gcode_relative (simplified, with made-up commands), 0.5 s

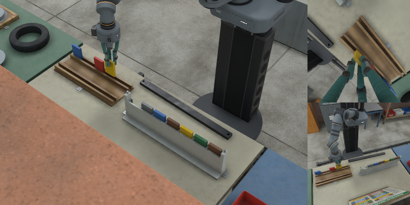R 577 -303 914, 3 0 -100, 100 0 3, 19. Base. Camera 1607 839 2254, -52 -45 -73, -64 77 -2

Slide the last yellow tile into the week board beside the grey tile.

G91 G1 X14.9 Y22.2 Z76.2 A-7.7 B-14.2 C1.0 S13.4
